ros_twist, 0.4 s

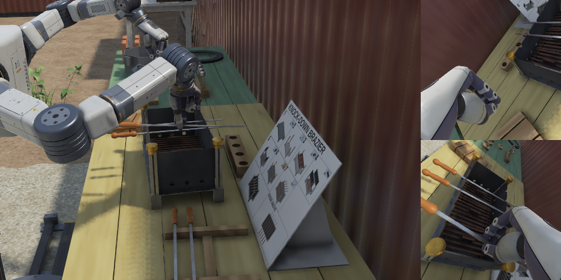R 567 -188 239, 0 0 -100, 16 99 0, 3, tips 14 38 125, 24 56 125, 7 56 126, -10 43 57, -22 42 52. L 520 301 293, 0 0 -100, -91 42 0, 0, tips 14 -43 122, 23 -49 125, 5 -51 125, -10 -42 60, -21 -40 55. Base. Camera 501 -1454 732, 11 91 -39, 99 -12 -2

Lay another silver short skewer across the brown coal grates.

right_twist: {linear: {x: -0.014, y: 0.087, z: -0.095}, angular: {x: 0.00, y: 0.00, z: 0.46}}
right_gripper: {position: 0.000}
right_thumb: {thumb_x: 0.000, thumb_y: 0.000, thumb_z: 0.000}
right_index: {index_x: 0.000, index_y: 0.000, index_z: 0.000}
right_middle: {middle_x: 0.000, middle_y: 0.000, middle_z: 0.000}
right_ring: {ring_x: 0.000, ring_y: 0.000, ring_z: 0.000}
right_little: {little_x: 0.000, little_y: 0.000, little_z: 0.000}
left_twist: {linear: {x: 0.000, y: 0.000, z: 0.000}, angular: {x: 0.00, y: 0.00, z: 0.00}}
left_gripper: {position: 0.000}
left_thumb: {thumb_x: 0.000, thumb_y: 0.000, thumb_z: 0.000}
left_index: {index_x: 0.000, index_y: 0.000, index_z: 0.000}
left_middle: {middle_x: 0.000, middle_y: 0.000, middle_z: 0.000}
left_ring: {ring_x: 0.000, ring_y: 0.000, ring_z: 0.000}
left_little: {little_x: 0.000, little_y: 0.000, little_z: 0.000}
cmd_vel: {linear: {x: 0.000, y: 0.000}, angular: {z: 0.000}}
